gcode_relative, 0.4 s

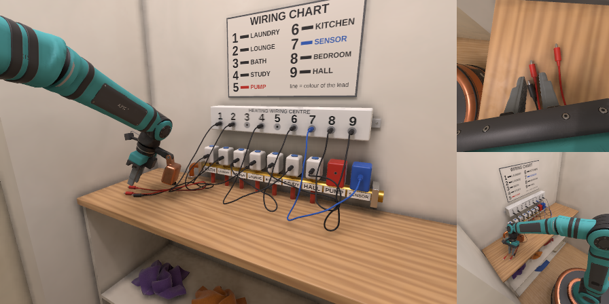R 690 203 59, -11 46 -88, 97 24 0, 22. Camera 80 -456 366, 88 41 -25, 42 -91 -2

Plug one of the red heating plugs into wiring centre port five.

G91 G1 X-1.2 Y6.5 Z-28.4 A0.0 B0.0 C-0.2 S21.7
